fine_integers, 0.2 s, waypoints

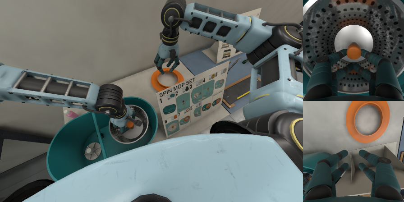R 457 -195 252, 0 -2 -100, 0 -100 2, 24, tips 18 -20 131, 19 20 131, -19 21 131, -19 -21 132. L 281 53 143, 0 0 -100, -71 70 0, 24, tips 18 21 130, 19 -19 130, -19 -5 125, -19 5 125. Base. Camera 116 -19 612, 46 -14 -88, -29 -96 0
45711,-19479,25212,31254,-4,5,2415,1827,-2021,13090,1857,2013,13095,-1857,2055,13134,-1857,-2050,13153,28117,5253,14333,12053,-28967,-35,2380,1820,2067,12951,1857,-1933,13034,-1857,-478,12521,-1857,460,12496,0,0,0

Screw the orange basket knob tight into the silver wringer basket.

45720,-19484,25196,31250,-4,-5,2408,1827,-2002,13085,1857,1981,13087,-1857,2044,13167,-1857,-2041,13158,28574,4270,14396,2920,-31236,-62,926,1828,-1234,11245,1857,2776,9534,-1857,2524,10114,-1857,-2448,10191,-3,3,1
